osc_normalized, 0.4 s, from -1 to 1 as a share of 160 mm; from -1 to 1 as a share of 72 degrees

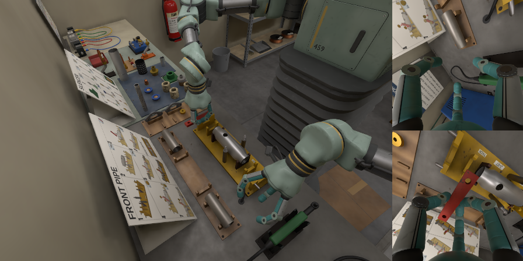R 509 -193 141, 0 0 -100, 0 100 0, 14, tips 0 -23 147, 7 9 142, -6 9 142. L 566 172 166, 57 -7 -82, -82 -5 -57, 68, tips 0 42 147, 36 -21 147, -36 -21 147. Base. Camera 764 255 687, -30 -57 -76, -84 53 -7

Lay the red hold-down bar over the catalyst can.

[-0.210, 0.526, 0.015, -0.069, 0.007, 0.001, 1.00, 0.000, -0.006, 0.007, 0.007, 0.007, 0.006, 0.000, 0.006, 0.006, 0.000, 0.000, 0.000, 0.000, 0.000, 0.000, 0.04, 0.000, 0.000, 0.000, 0.000, 0.000, 0.000, 0.000, 0.000, 0.000, 0.000, 0.000, 0.000]
